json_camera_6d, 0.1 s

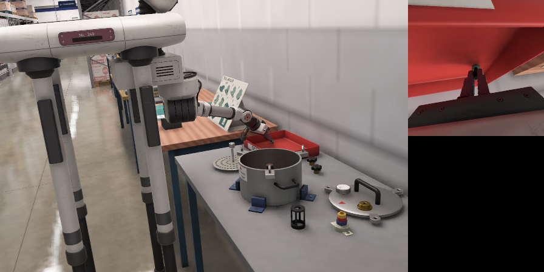R 331 11 2000, 63 51 59, -59 -20 79, 8. Base. Camera 660, -9 -95 -29
{"arm": {"position": [0.331, 0.011, 2.000], "rotation": [-0.514, 0.840, -0.173, -0.585, -0.195, 0.787], "gripper": 0.008}, "base": [0.000, 0.000, 0.000]}

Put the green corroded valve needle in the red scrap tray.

{"arm": {"position": [0.331, 0.011, 2.000], "rotation": [-0.513, 0.841, -0.174, -0.585, -0.195, 0.787], "gripper": 0.026}, "base": [0.000, 0.000, 0.000]}
